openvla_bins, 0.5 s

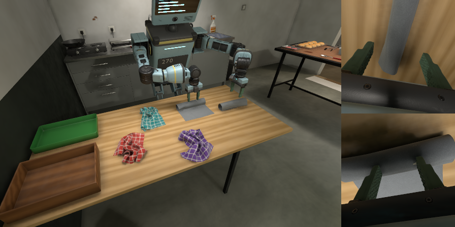R 164 -104 1186, 4 81 58, 94 -23 25, 60. L 454 -145 1134, 3 81 59, -35 -55 76, 80. Base. Camera 681, -4 -81 -59

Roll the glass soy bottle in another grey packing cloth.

135 139 112 128 128 128 138 128 128 128 128 128 128 185 128 128 128
